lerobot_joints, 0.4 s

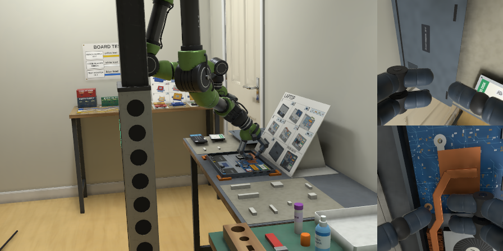R joints -51 -7 74 -52 -46 -98, 368 9 817, 14 1 -99, -99 1 -14, 14, tips 0 -17 130, 12 15 131, -12 14 130. L joints 11 -27 119 -10 -96 -8, 349 300 971, 55 16 -82, -83 5 -55, 14, tips 0 16 129, 12 -15 131, -12 -15 131. Torso joints 830. Base. Camera -183 -1628 1327, 16 97 -20, 98 -17 -4
{"right_j1.pos": -50.5, "right_j2.pos": -6.9, "right_j3.pos": 74.3, "right_j4.pos": -52.4, "right_j5.pos": -45.8, "right_j6.pos": -97.8, "right_grip.pos": 11, "right_thumb_x.pos": 0.0, "right_thumb_y.pos": -16.7, "right_thumb_z.pos": 129.9, "right_index_x.pos": 11.5, "right_index_y.pos": 14.8, "right_index_z.pos": 130.6, "right_middle_x.pos": -11.5, "right_middle_y.pos": 14.5, "right_middle_z.pos": 130.4, "left_j1.pos": 10.7, "left_j2.pos": -26.9, "left_j3.pos": 118.6, "left_j4.pos": -10.2, "left_j5.pos": -96.4, "left_j6.pos": -8.2, "left_grip.pos": 11, "left_thumb_x.pos": 0.0, "left_thumb_y.pos": 15.9, "left_thumb_z.pos": 129.1, "left_index_x.pos": 11.5, "left_index_y.pos": -14.6, "left_index_z.pos": 130.9, "left_middle_x.pos": -11.5, "left_middle_y.pos": -14.7, "left_middle_z.pos": 130.9, "t1.pos": 830.0, "forward.pos": 0.0, "left.pos": 0.0, "turn_left.pos": 0.0}

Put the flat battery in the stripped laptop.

{"right_j1.pos": -50.5, "right_j2.pos": -6.9, "right_j3.pos": 74.3, "right_j4.pos": -52.4, "right_j5.pos": -45.8, "right_j6.pos": -97.8, "right_grip.pos": 11, "right_thumb_x.pos": 0.0, "right_thumb_y.pos": -15.7, "right_thumb_z.pos": 128.9, "right_index_x.pos": 11.5, "right_index_y.pos": 14.9, "right_index_z.pos": 130.5, "right_middle_x.pos": -11.5, "right_middle_y.pos": 14.6, "right_middle_z.pos": 130.3, "left_j1.pos": 10.7, "left_j2.pos": -26.9, "left_j3.pos": 118.6, "left_j4.pos": -10.2, "left_j5.pos": -96.4, "left_j6.pos": -8.1, "left_grip.pos": 72, "left_thumb_x.pos": 0.0, "left_thumb_y.pos": 61.0, "left_thumb_z.pos": 147.2, "left_index_x.pos": 11.5, "left_index_y.pos": -59.0, "left_index_z.pos": 148.0, "left_middle_x.pos": -11.5, "left_middle_y.pos": -59.1, "left_middle_z.pos": 148.0, "t1.pos": 830.0, "forward.pos": 0.0, "left.pos": 0.0, "turn_left.pos": 0.0}
